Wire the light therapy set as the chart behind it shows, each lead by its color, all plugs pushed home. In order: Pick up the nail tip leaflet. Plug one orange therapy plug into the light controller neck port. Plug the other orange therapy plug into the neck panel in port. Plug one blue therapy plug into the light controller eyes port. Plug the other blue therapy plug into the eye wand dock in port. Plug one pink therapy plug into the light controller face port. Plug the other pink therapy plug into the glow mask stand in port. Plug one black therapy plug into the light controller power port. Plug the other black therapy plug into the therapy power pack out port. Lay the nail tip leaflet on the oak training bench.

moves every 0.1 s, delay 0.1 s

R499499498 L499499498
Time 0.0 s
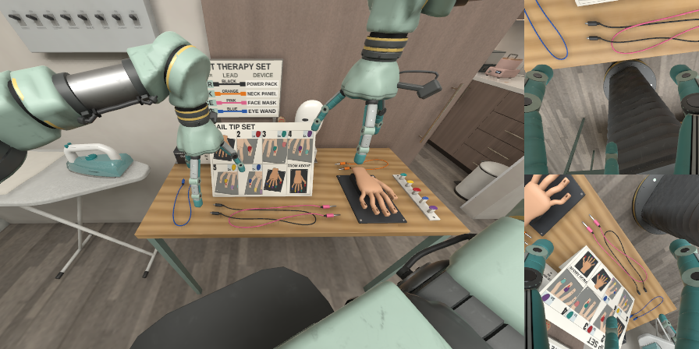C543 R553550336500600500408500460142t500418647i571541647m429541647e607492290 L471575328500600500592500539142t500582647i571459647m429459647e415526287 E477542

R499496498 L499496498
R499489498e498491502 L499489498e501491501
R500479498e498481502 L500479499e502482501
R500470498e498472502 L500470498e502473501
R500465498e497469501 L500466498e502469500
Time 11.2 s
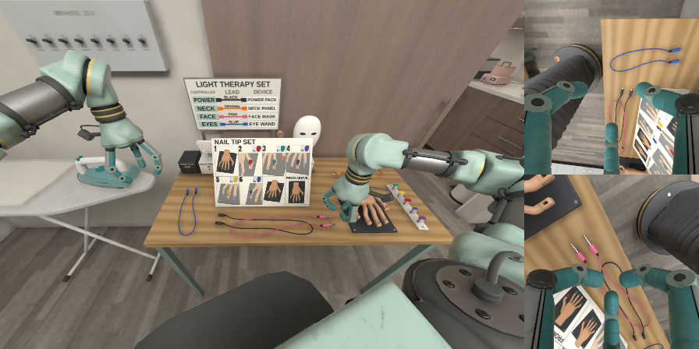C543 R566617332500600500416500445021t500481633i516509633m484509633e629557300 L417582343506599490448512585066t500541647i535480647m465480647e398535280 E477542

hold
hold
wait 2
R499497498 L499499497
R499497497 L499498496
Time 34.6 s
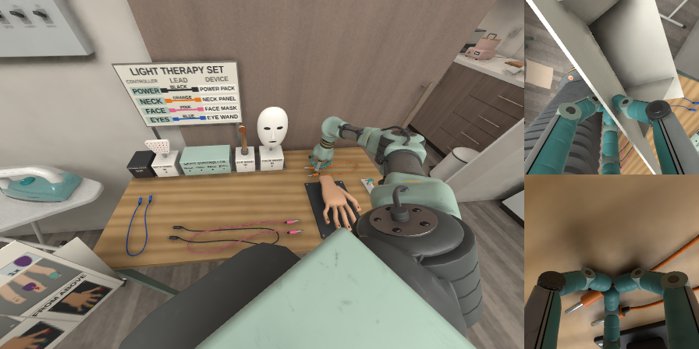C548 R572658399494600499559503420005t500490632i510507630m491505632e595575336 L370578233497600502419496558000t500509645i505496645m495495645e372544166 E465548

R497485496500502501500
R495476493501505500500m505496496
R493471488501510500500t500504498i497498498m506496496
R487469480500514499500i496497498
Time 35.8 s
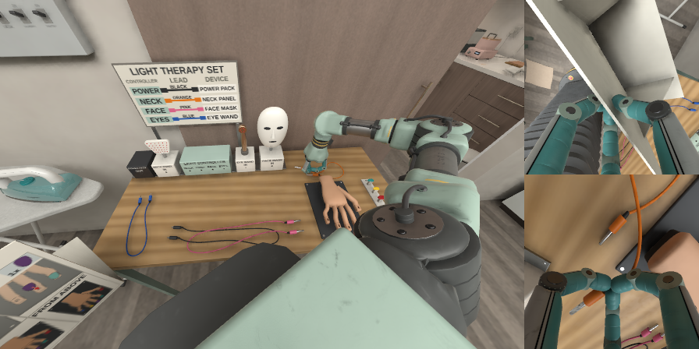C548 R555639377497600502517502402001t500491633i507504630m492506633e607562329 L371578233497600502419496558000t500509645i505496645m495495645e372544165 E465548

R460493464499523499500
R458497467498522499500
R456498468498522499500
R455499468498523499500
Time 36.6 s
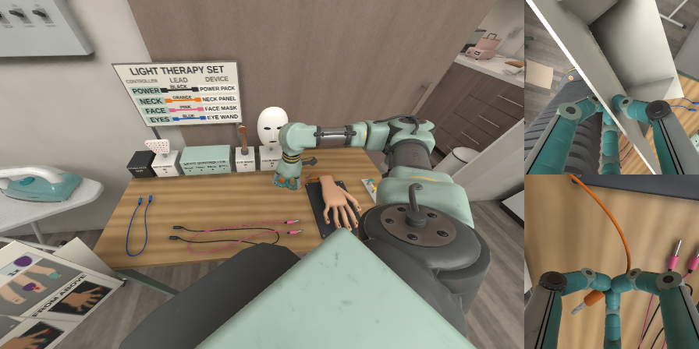C548 R526636354501600500465500406001t500491633i507504630m493506633e594567339 L371578233497600502419496558000t500509645i505496645m495495645e372544165 E465548

R456499468498523499500
R455498468498523499500
R455499469498523499500
R455498469498522500500
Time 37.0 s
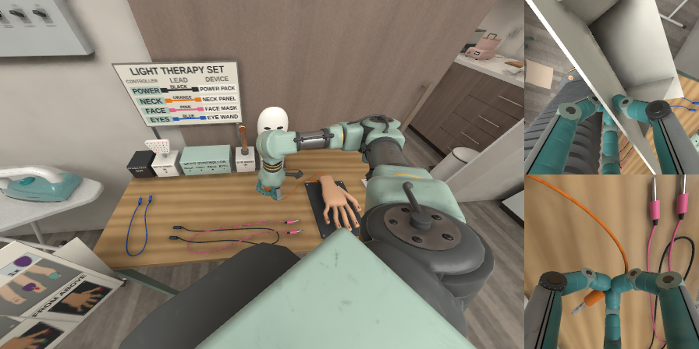C548 R511636343502600497442499419001t500491633i507504630m493506633e580570345 L371578233497600502419496558000t500509645i505496645m495495645e373544165 E465548

R456499469498522500500
R458499469498522500500
R461499472499521500500
R469499477499516500500
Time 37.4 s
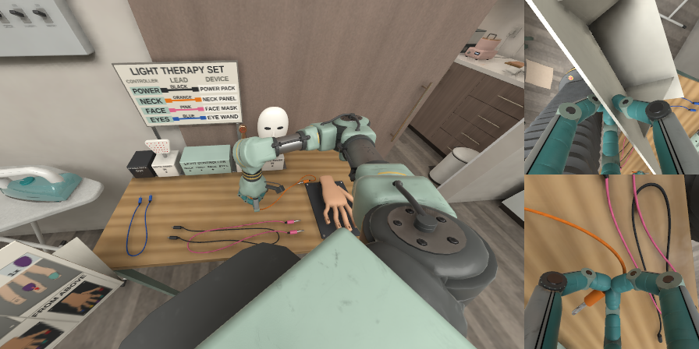C548 R495636333502600495423498437001t500491633i507504630m493506633e563571350 L371578233497600502419496558000t500509645i505496645m495495645e373544165 E465548

R478498484499512500500
R489498491
hold
hold
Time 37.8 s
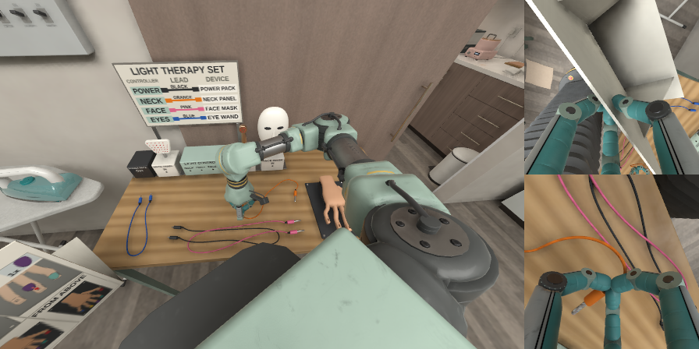C548 R486636327501600494413498450001t500491633i507504630m493506633e553571351 L371579233497600502419496558000t500509645i505496645m495495645e373544165 E465548

R502499500500500501500
hold
hold
B500501500
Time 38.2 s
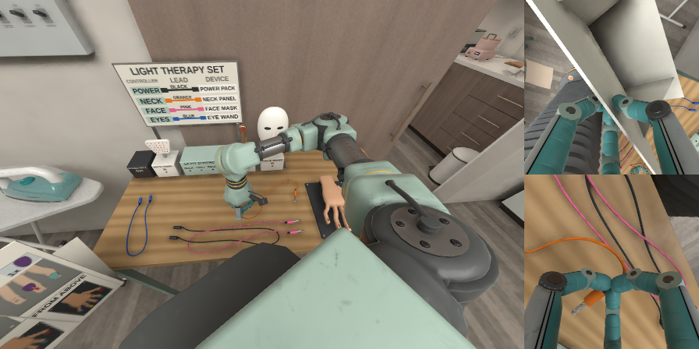C548 R486636326501600493413497451001t500491633i507504630m493506633e552571351 L371578233497600502419496558000t500509645i505496645m495495645e373544165 E465548

B503506500
B510516500
B517528500
B523539500
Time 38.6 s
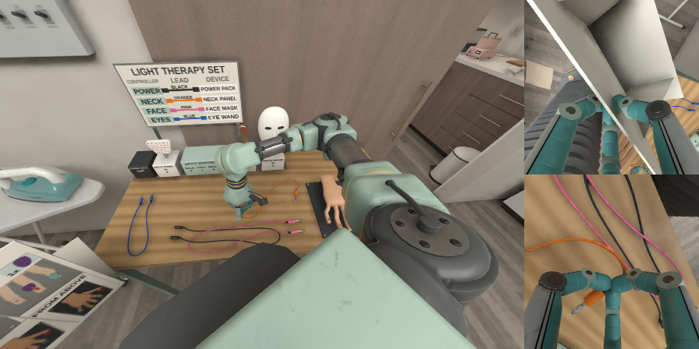C548 R485636326500600493413497450001t500491633i507504630m493506633e550571351 L370578233497600502419496558000t500509645i505496645m495495645e371544165 E465548

B528548500
R496499498501500499500 B533555500
B535558500
B535558500
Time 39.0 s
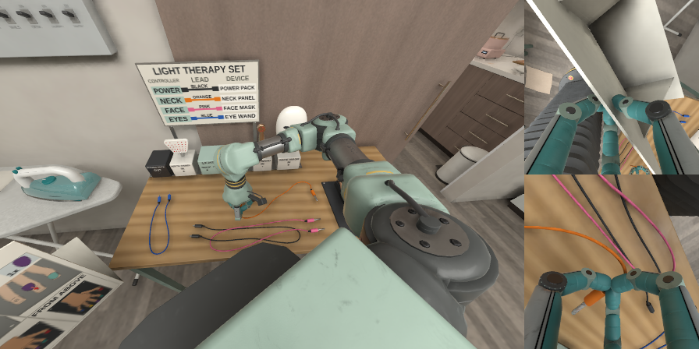C548 R485636326501600493413497450001t500491633i507504630m493506633e551571351 L370579233497600502418497558000t500509645i505496645m495495645e372544165 E465548

Lm528518474 B533556500
B530552500
B526544500
B520534501
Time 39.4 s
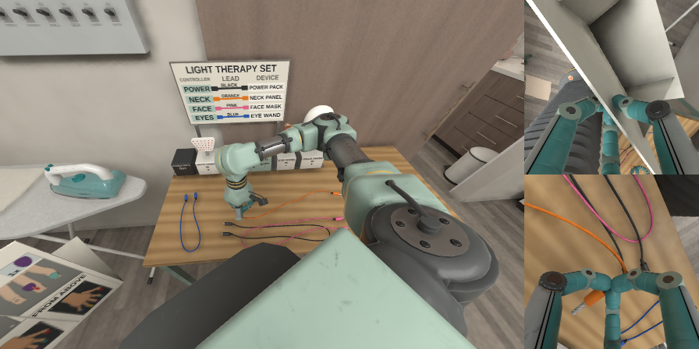C548 R486636326501600494413498451001t500491633i507504630m493506633e554571351 L371579233497600502419497558000t500509645i505496645m495495645e374544165 E465548

B513523501
B506511500
hold
hold
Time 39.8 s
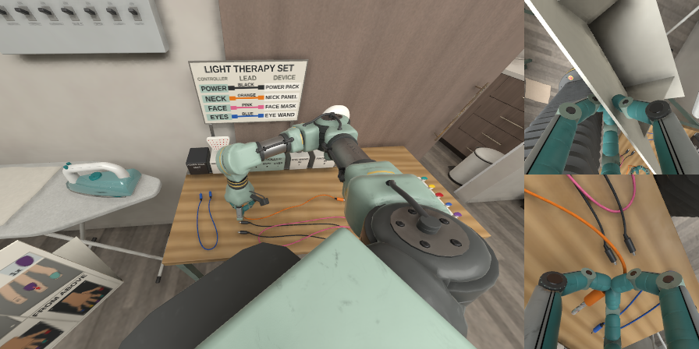C548 R488636327501600494413498451001t500491633i507504630m493506633e556571351 L372579233498600502419497558000t500509645i505496645m495495645e375544166 E465548

hold
hold
hold
hold
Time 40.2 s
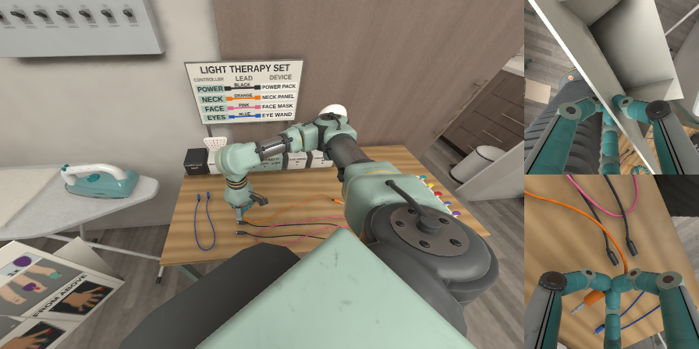C548 R485636326501600494413497451001t500491633i507504630m493506633e551571351 L371578233497600502419496558000t500509645i505496645m495495645e372544165 E465548

hold
hold
hold
hold
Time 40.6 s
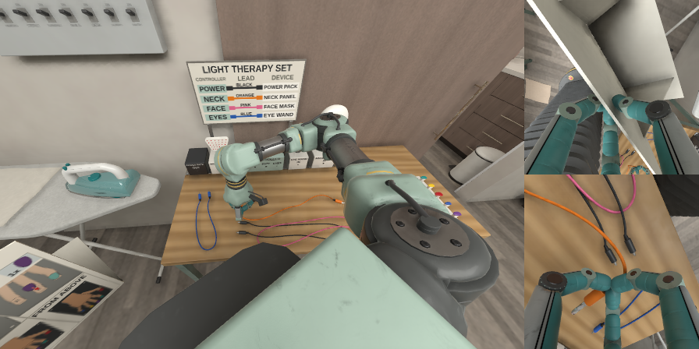C548 R486636326501600494413498451001t500491633i507504630m493506633e553571351 L371579233497600502419497558000t500509645i505496645m495495645e373544165 E465548

hold
hold
R501500505
R502501513
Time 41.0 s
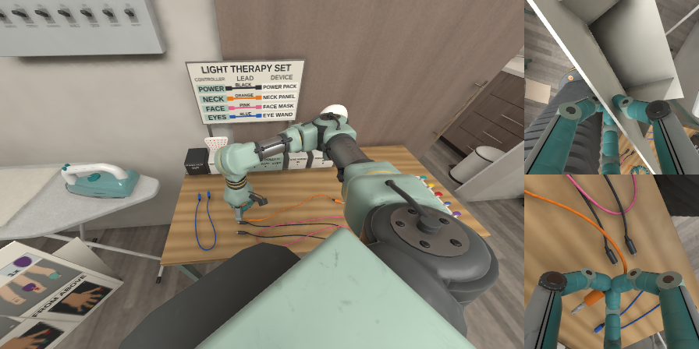C548 R486636326501600494413498451001t500491633i507504630m493506633e552571351 L371578233497600502419496558000t500509645i505496645m495495645e373544165 E465548

R504504526
R505506538
R505508548
R504508553
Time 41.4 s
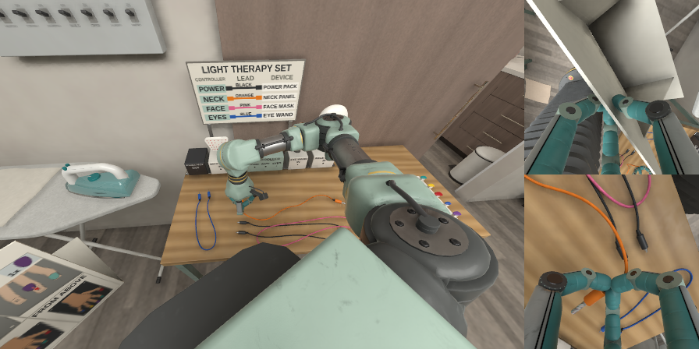C548 R486637334501600494413498451001t500491633i507504630m493506633e555572351 L371578233497600502419496558000t500509645i505496645m495495645e373544165 E465548

R504509554500501501500
R504510552
R503513547
R502515541500500500500
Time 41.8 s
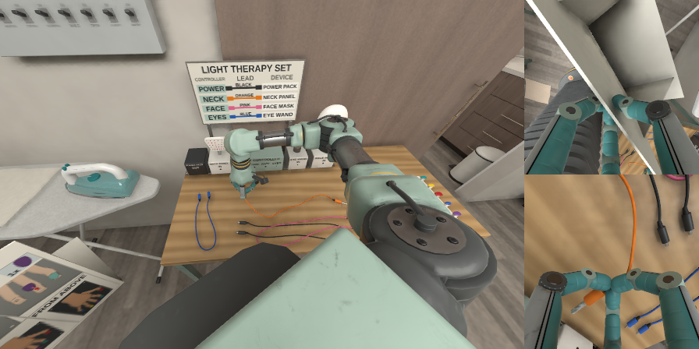C548 R487641352501600493413497451001t500491633i507504630m493506633e557573350 L371578233497600502419496558000t500509645i505496645m495495645e373544165 E465548

R501517534
R500516528
R500513522
R499509517
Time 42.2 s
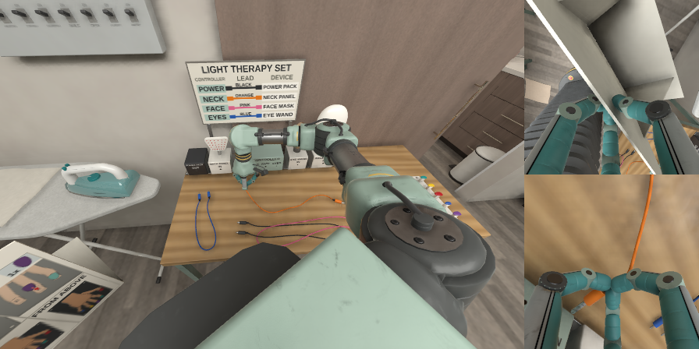C548 R487647365501600492413497451001t500491633i507504630m493506633e554576350 L371578233497600502419496558000t500509645i505496645m495495645e373544165 E465548

R500505512
R500502508
hold
R501499501
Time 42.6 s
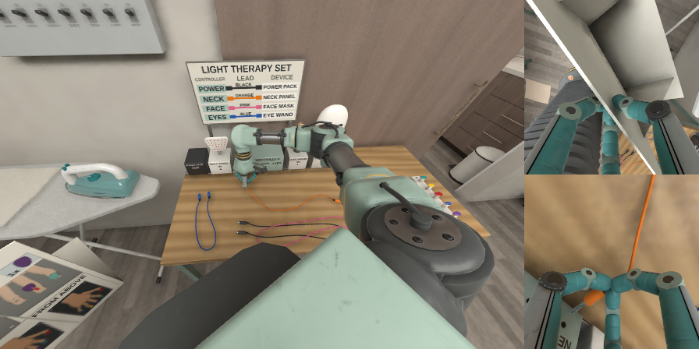C548 R487650370501600493413497451001t500491633i507504630m493506633e552578350 L371578233497600502419496558000t500509645i505496645m495495645e373544165 E465548

hold
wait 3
R503499500
hold
hold
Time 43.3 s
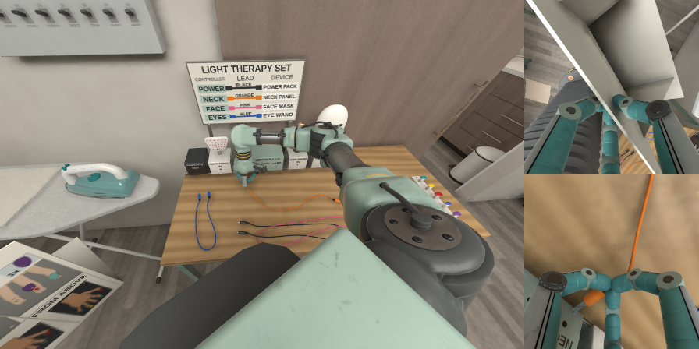C548 R487650370501600493413497451001t500491633i507504630m493506633e552578350 L371578233497600502419496558000t500509645i505496645m495495645e373544165 E465548

hold
R498496501501503500500
R495493503501506500500
R493491505501507500500
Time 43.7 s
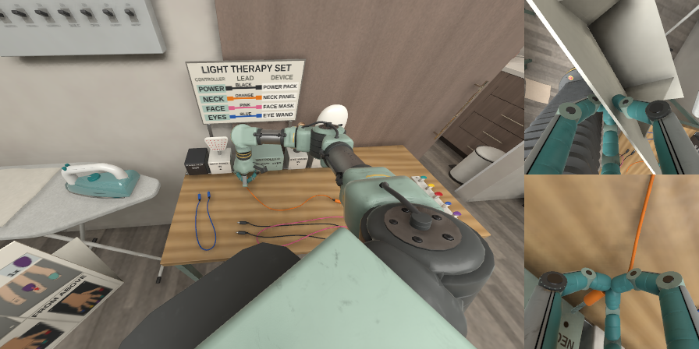C548 R487649371501600493412497453001t500491633i507504630m493506633e552578350 L371578233497600502419496558000t500509645i505496645m495495645e373544165 E465548

R493491506501507500500
R495495506501505500500
R497498505
R499501505
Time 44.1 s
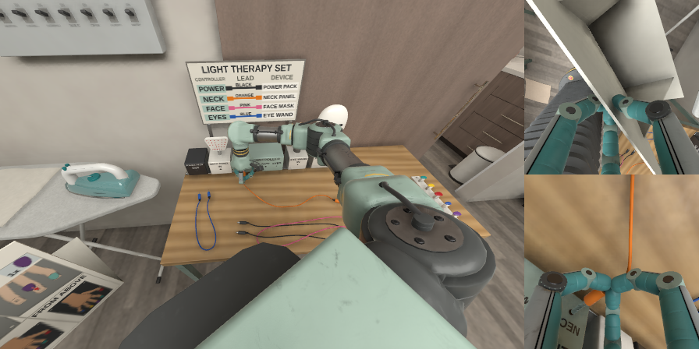C548 R484647373500600494409498459001t500491633i507504630m493506633e549577350 L371578233497600502419496558000t500509645i505496645m495495645e373544165 E465548

R499502504
R498503505
R498503505
R499501506502499500500
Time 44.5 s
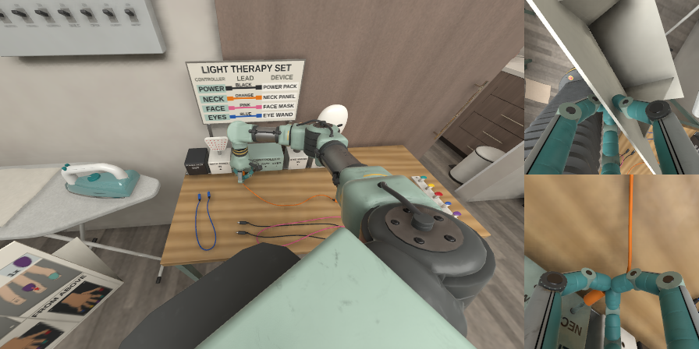C548 R483648374500600494409498460001t500491633i507504630m493506633e547577350 L371578233497600502419496558000t500509645i505496645m495495645e373544165 E465548

R502498507504499500500
R502496508506498501500
R503496508507498501500
R502497510509497501500
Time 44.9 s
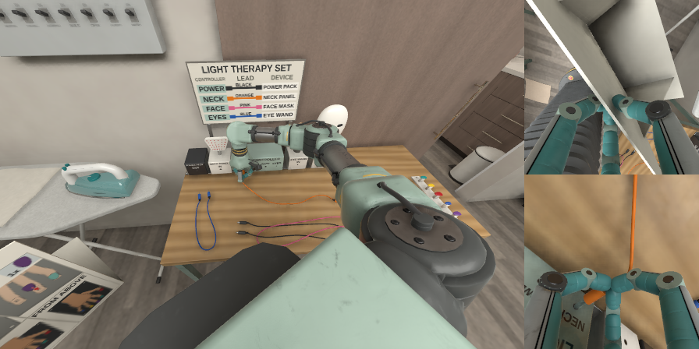C548 R483648377500600499409500458001t500491633i507504630m493506633e547577350 L371578233497600502419496558000t500509645i505496645m495495645e373544165 E465548

R502498511509497501500
R502499513510497501500
R502499514509498501500
R501499511509498500500
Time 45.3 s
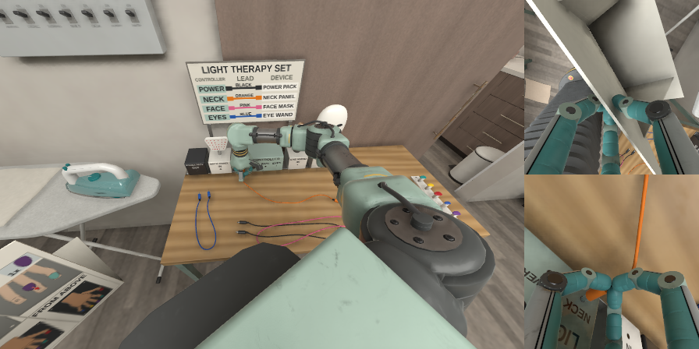C548 R483649380499600508411503455002t500491633i508505631m495507632e548578350 L371578233497600502419496558000t500509645i505496645m495495645e373544166 E465548

R502497512508498500500
R502497513506499500500
R502497514505499501500
R502498511
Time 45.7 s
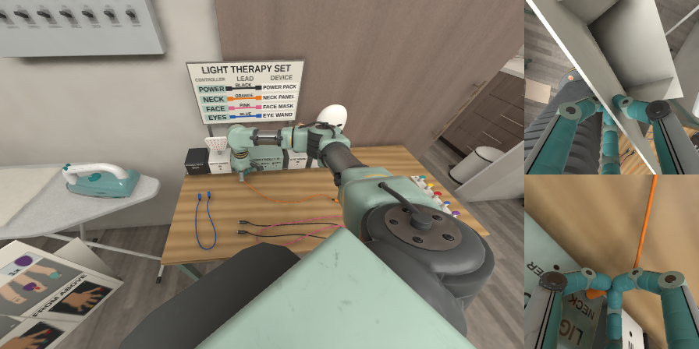C548 R483648383499599516412507453002t500491633i508505630m495507632e549578351 L371578234497600502419496558000t500509645i505496645m495495645e373544167 E465548

R502497508
R502496508
R502496509
hold
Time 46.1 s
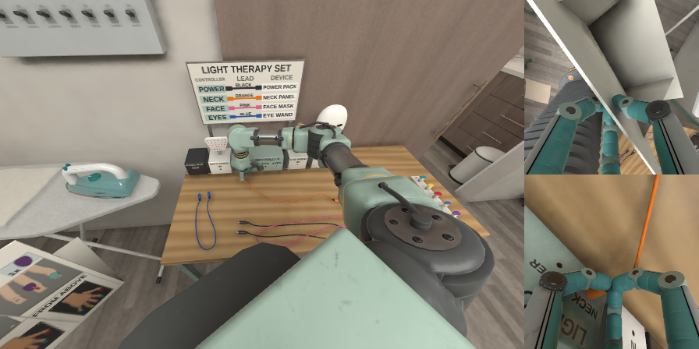C548 R483649383498598517412507453002t500491633i509505630m495507632e550578350 L371578233497600503419496558000t500509645i505496645m495495645e373544166 E465548

hold
R502497504
R502497500t500504497i497498499m503495497
R502497499t500500498i499500500m500497498
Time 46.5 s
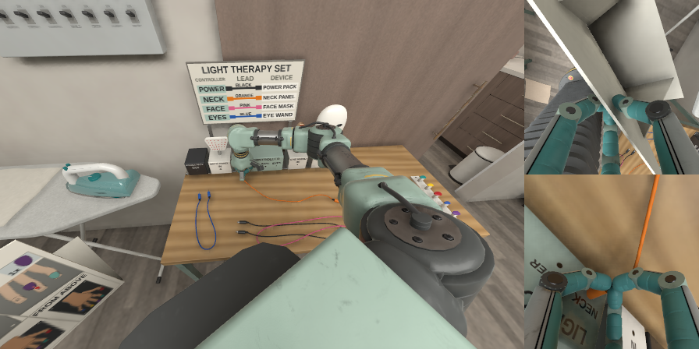C548 R483648383498598517412507453002t500491633i509505630m495507632e550578350 L371578234497600502419496558000t500509645i505496645m495495645e373544167 E465548

R502497498t500495499i504502501m494500499
R503497497t500491500i508504502m490503500
R503497497t500491500i508505502m489503500
Rt500494500i507504502m492502501
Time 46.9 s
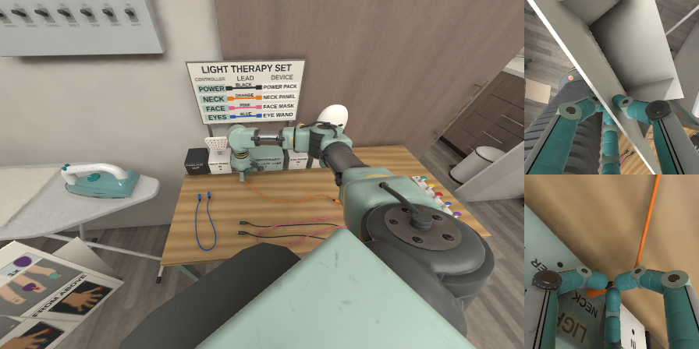C548 R483648382498598518412507453014t500484633i513507631m488508632e551578349 L371578233497600502419496558000t500509645i505496645m495495645e373544165 E465548

R502499497t500498500i503502501m497501501
R501499498i501500500
hold
hold
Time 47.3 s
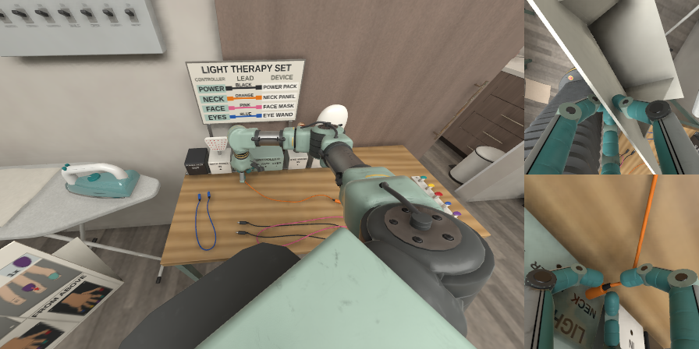C548 R484648381498598518412507453023t500481633i517510632m483510633e551578350 L371578233497600502419496558000t500509645i505496645m495495645e373544165 E465548

R501495499i499500500
R502491497
R502483493500501500500
R503477488500503500500
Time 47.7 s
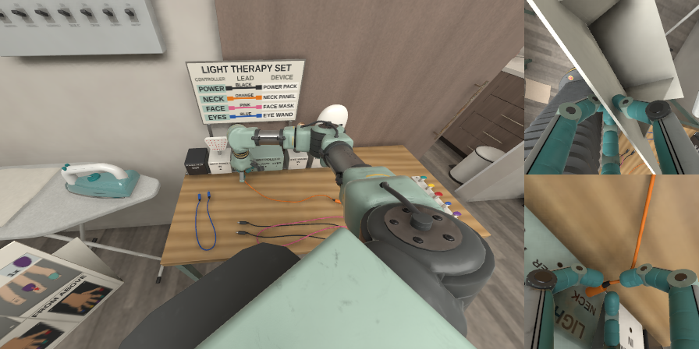C548 R484646381498598518412507453022t500481633i516510632m483510633e552577350 L371578233497600502419496558000t500509645i505496645m495495645e373544165 E465548

R504473480499506500500
R507473473499510500500
R515479472499515500500
R523486475499519500500
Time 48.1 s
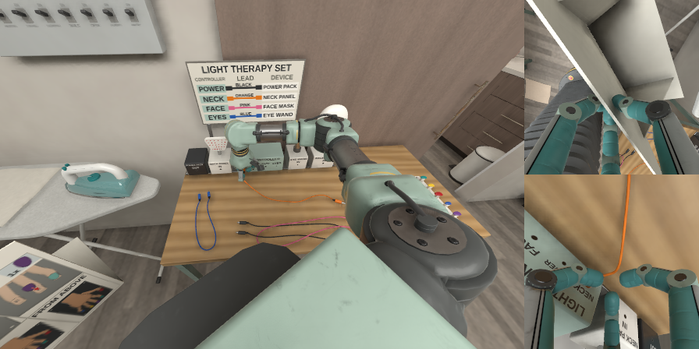C548 R485638374499598518409507460022t500481633i516509632m483510633e554573351 L371578233497600502419496558000t500509645i505496645m495495645e373544165 E465548

R532494482498521500500
R537499487498522500500
R541502491498523500500
R543503492498523500500
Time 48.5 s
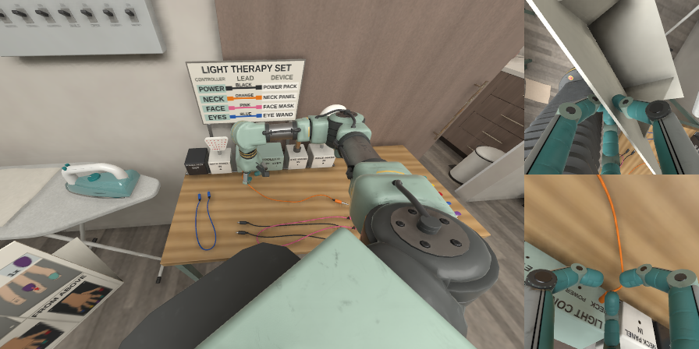C548 R495636368504599516402506484022t500481633i516509632m483510633e561569351 L371578233497600502419496558000t500509645i505496645m495495645e373544165 E465548

R543503491498523500500
R542503491499522500500
R542502491499522500500
R542502492499523501500
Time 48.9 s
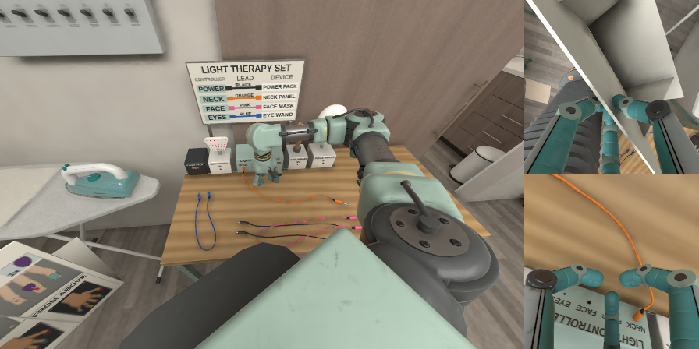C548 R509638365507599513401506511022t500481633i516509632m483510633e573567348 L371578233497600502419496558000t500509645i505496645m495495645e373544165 E465548

R542502492499523501500
R542503492499523501500
R542503492499522501500
R542503492499522501500
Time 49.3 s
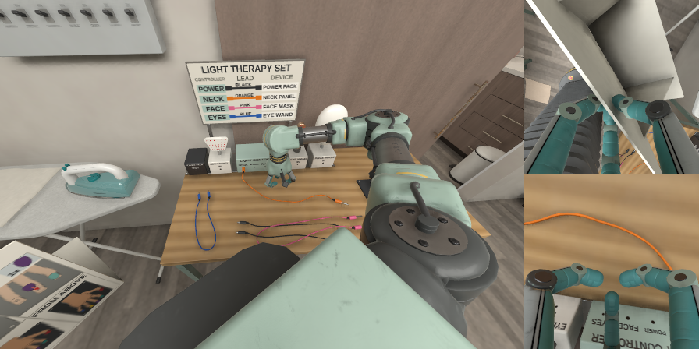C548 R523639362509599510407505537022t500481633i516509632m483510633e584565344 L371578233497600502419496558000t500509645i505496645m495495645e373544165 E465548

R541502492499523501500
R540502492499523501500
R539502492499523501500
R539502492499522501500
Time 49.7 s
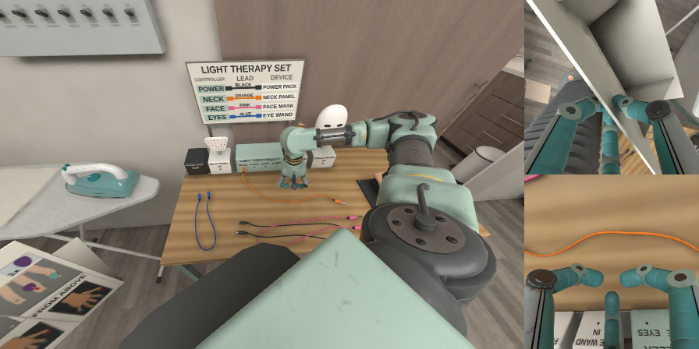C548 R537640360510599506420504560022t500481633i516509632m483510633e595563338 L371578233497600502419496558000t500509645i505496645m495495645e373544165 E465548

R538502492499522501500
R538502492499522501500
R538502492500522501500
R538502492500522501500
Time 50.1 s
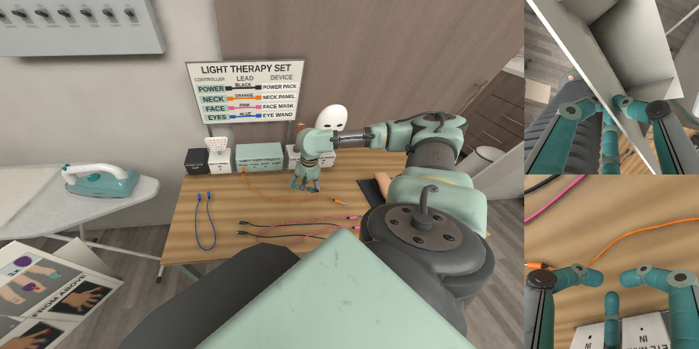C548 R549641357510599502439504579022t500481633i516509632m483510633e605560332 L371578233497600502419496558000t500509645i505496645m495495645e372544165 E465548

R538502492500522501500
R538502492500523501500
R538502492500523501500
R538502492500523501500
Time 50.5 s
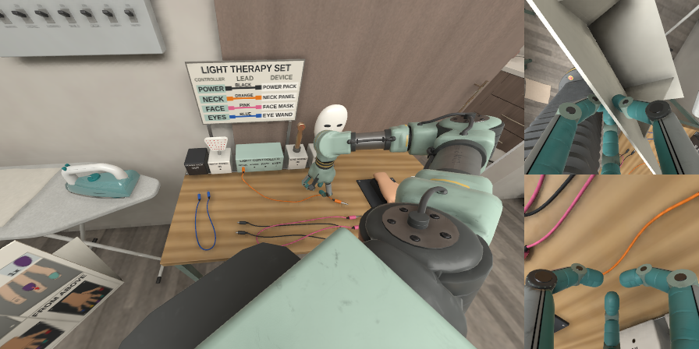C548 R562642354509600500462504592022t500481633i516509632m483510633e613557324 L371578233497600502419496558000t500509645i505496645m495495645e372544166 E465548

R538502492500522501500
R538502492500522501500
R537502493500521501500
R535502493500520501500
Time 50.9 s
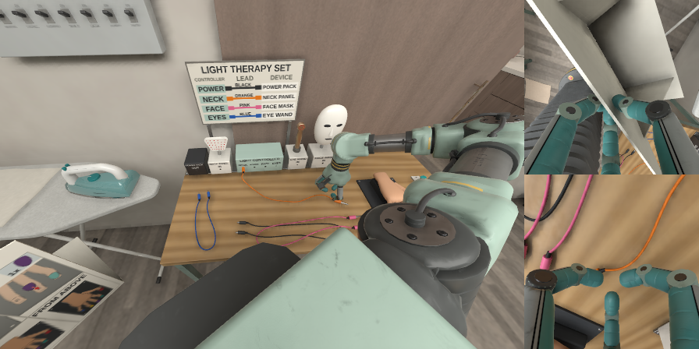C548 R575643352508600498487503599022t500481633i516509632m483510633e620553316 L370578233497600502419496558000t500509645i505496645m495495645e372544166 E465548

R528501494500516501500
R519500495500512501500
R510500497
hold
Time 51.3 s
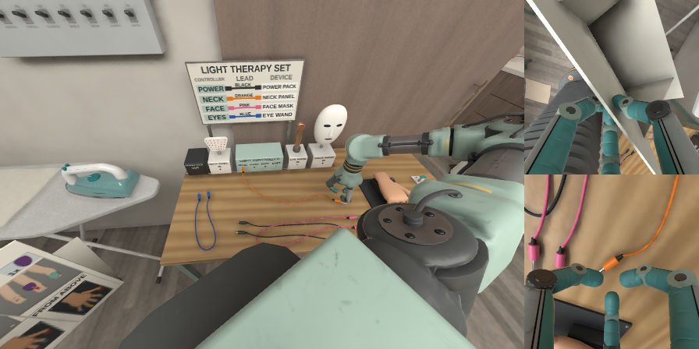C548 R583644350506600496506503600022t500481633i516509632m483510633e623549311 L370578233497600502419496558000t500509645i505496645m495495645e372544166 E465548

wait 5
R500499499
hold
hold
R497503500t500501499i499499500m501499499
R494508501501500500500t500503498i496498498m504497497
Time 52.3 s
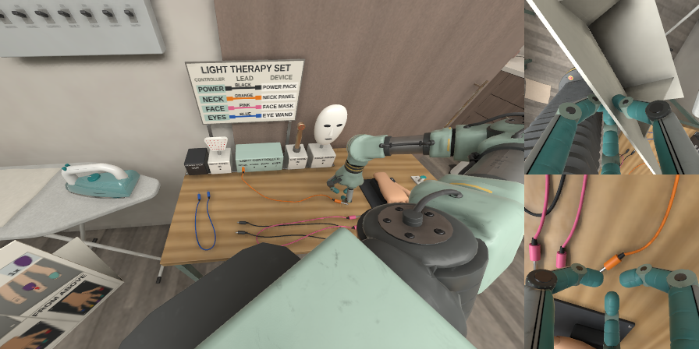C548 R584644350506600496507503600022t500481633i516509632m483510633e624549310 L370578233497600502419496558000t500509645i505496645m495495645e372544166 E465548

R489516503t500501500i499500500m501499500
R486522504501499499500t500502499i497499498m503498498
R486525504t500502501i499499501m501500501
R489524503t500501500i499499500m502499500
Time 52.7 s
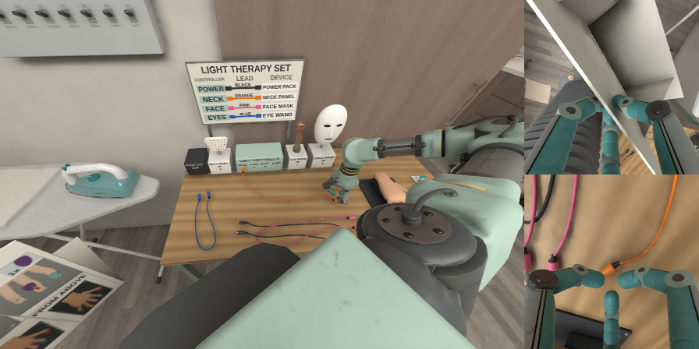C548 R581649351506600497507503600017t500483632i514509632m486508632e621551314 L370578233497600502419496558000t500509645i505496645m495495645e372544166 E465548

R494520502501500500500t500501501i500500501m500500501
R498516500t500501499i498499499m502499499
R501511499t500499500i501500500m499500500
R501506498t500500501i500500501m500500501
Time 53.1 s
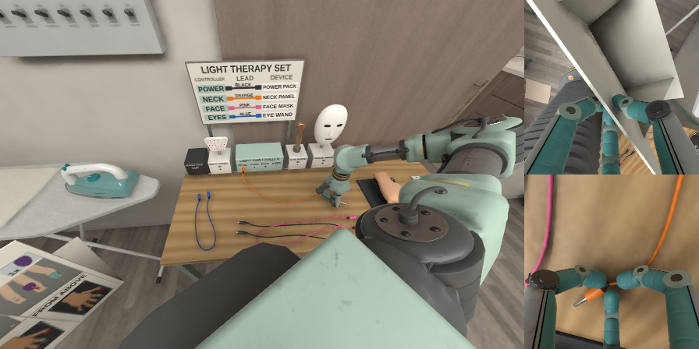C548 R578657352507600497506502600014t500484632i513508632m487508632e618555318 L371578233497600502419496558000t500509645i505496645m495495645e372544166 E465548

R501503499t500500501i501500502
R501502499i502501502
Rt500502499i498499500m503498498
Rt500504498i496497498m506496496
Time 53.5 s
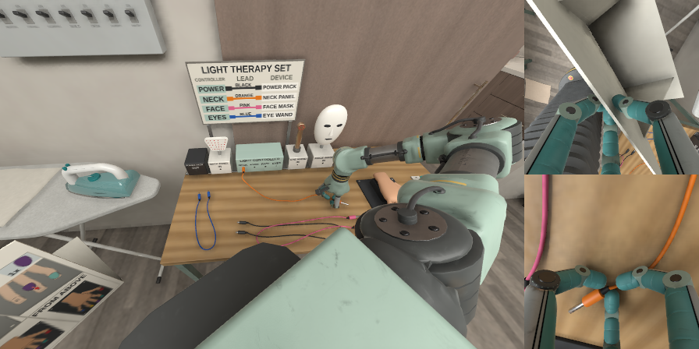C548 R578658353507600498506502600014t500485632i512508631m487508632e618556319 L371578233497600502419496558000t500509645i505496645m495495645e372544166 E465548

Rm505497497
Rt500501500i499499500m501499499
R502502498t500499501i501500502m498501501
R502503498t500498502i502501503m498502502
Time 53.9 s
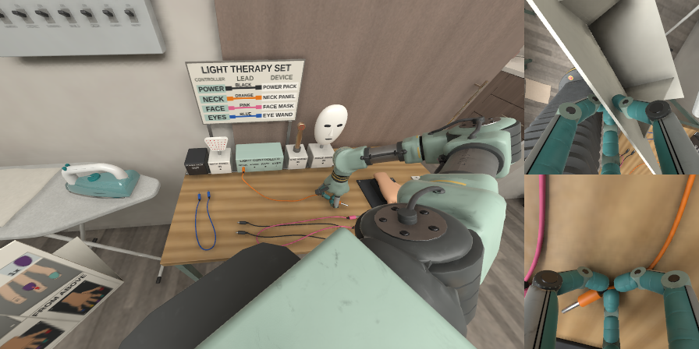C548 R578658352506600498506502600007t500488631i510506630m490505630e618556319 L370578233497600502419496558000t500509645i505496645m495495645e372544166 E465548

hold
R502504498
hold
hold
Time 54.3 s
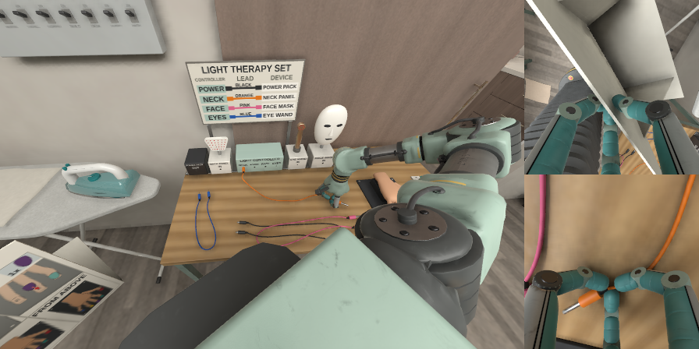C548 R578658353506600498506501600009t500488631i510507630m489506631e618556319 L371578233497600502419496558000t500509645i505496645m495495645e373544166 E465548

Ri501500502m500500501
Rt500501500i499499500m503498499
Rt500503499i496497499m505497497
Ri495497498m505497497
Rt500503499m505497497
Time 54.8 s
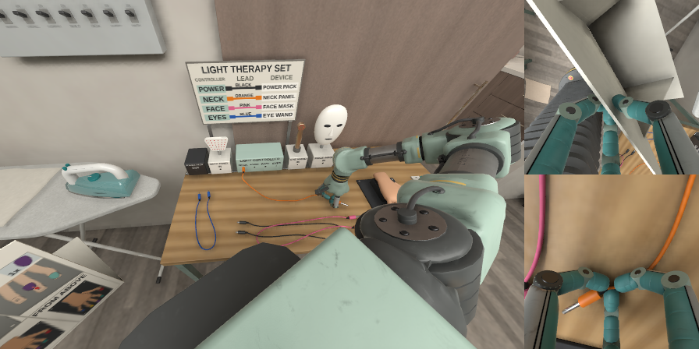C548 R578658353506600498506501600006t500489630i510506629m491505631e618556319 L370579233497600502419496558000t500509645i505496645m495495645e372544166 E465548

hold
hold
R503501499
R503498499
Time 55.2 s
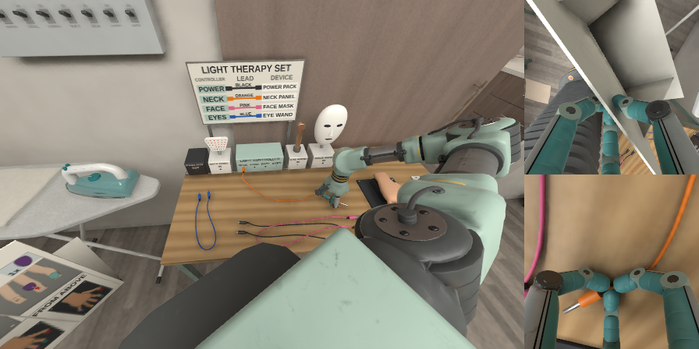C548 R578658353506600498506501600005t500489630i509506629m491505630e618556319 L371578233497600502419496558000t500509645i505496645m495495645e373544166 E465548

R501491499499499500500
R498484499500497500500t500503499i496497498
R491475500500492500500i497497499m504498498
R484470499500487500500t500501500i499498500m502499499
